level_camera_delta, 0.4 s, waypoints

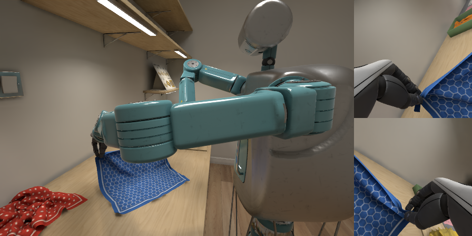R -77 294 820, -21 95 24, -68 -32 66, 0, tips 16 42 123, 21 56 124, 4 58 124. L -294 286 635, -20 95 25, 64 32 -70, 0, tips 15 -38 125, 20 -49 125, 4 -48 125. Base. Camera 1220, 0 22 98, 100 -1 0

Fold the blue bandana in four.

R518514479491500493500t501507498i499494498m500499500 L517518480491499493500t502482494i499510497m500503499 B500500500
